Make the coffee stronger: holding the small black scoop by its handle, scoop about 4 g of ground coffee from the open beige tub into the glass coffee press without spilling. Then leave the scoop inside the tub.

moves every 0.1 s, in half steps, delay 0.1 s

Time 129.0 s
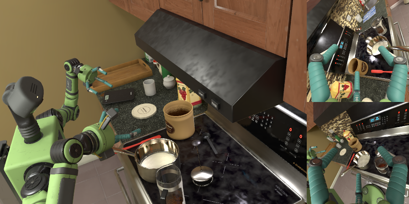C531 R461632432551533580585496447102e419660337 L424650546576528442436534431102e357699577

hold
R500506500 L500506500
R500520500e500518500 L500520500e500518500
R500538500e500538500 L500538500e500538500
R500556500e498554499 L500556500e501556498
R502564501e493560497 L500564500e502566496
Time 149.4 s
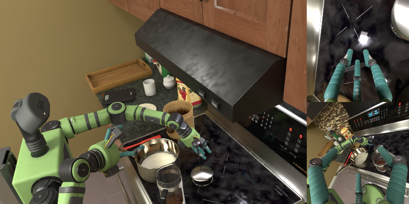C531 R461648432551533580585497447102e419676337 L527741512550586491458515411032e432684537

L455502552504500506500
L463500558502496496500
L470500557500494489500
L475500550499494487500
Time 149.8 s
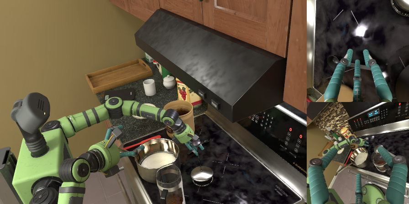C531 R461648432551533580585497447102e419676337 L521741521550586493459516410032e427682547

L483498538499496487500
L489500526500498489500
hold
L498500505
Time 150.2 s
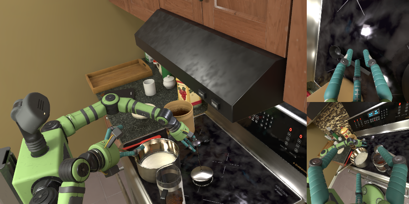C531 R461648432551533580585496447102e419676337 L518741527555583494462519410032e422681554

hold
hold
L501500503
L499500506
L500500509
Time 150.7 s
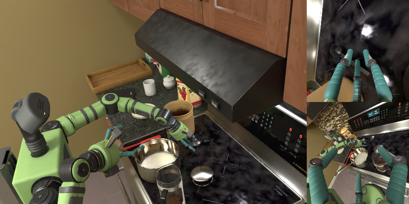C531 R461648432551533580585496447102e419676337 L518741527556583494462519410032e422681554

L500500511
L500496511501500498500
L500492509
L499484506504500495500
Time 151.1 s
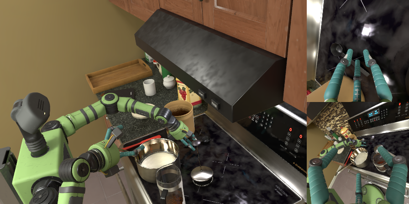C531 R461648432551533580585496447102e419676337 L518741528556583494462519410032e422681555

L497478507505500494500e491480509
L490474513509500491500
L483474523510500487500
L475484531510500487500
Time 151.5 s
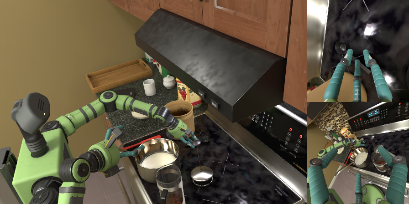C531 R461648432551533580585497447102e419677337 L517737530560580497463525411032e419678557

L472498538510500487500
L475512532509500491500
L482520525
L490520513503500497500
